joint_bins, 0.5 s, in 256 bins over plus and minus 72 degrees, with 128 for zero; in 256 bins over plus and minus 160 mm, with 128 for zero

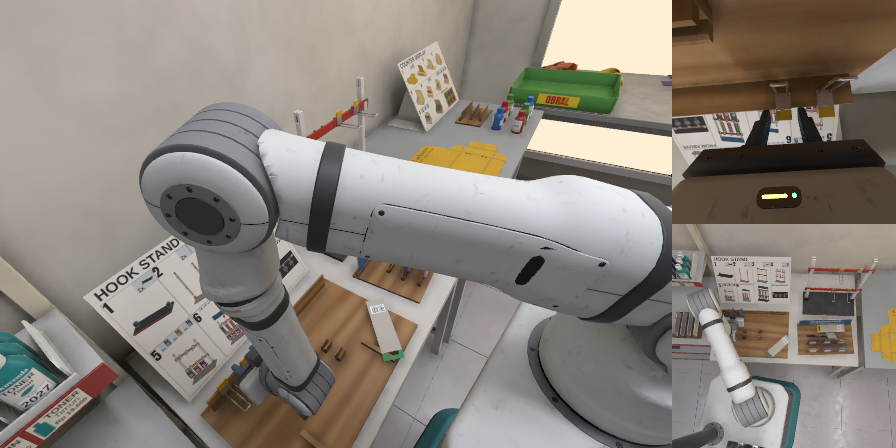R joints -35 69 119 26 -63 4, 549 242 789, 82 11 -56, -14 99 0, 38. Torso joints 607. Base. Camera 155 319 1415, 56 -53 -64, -73 -68 -8

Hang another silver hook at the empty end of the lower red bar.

128 128 128 128 128 128 74 128 128 128 128
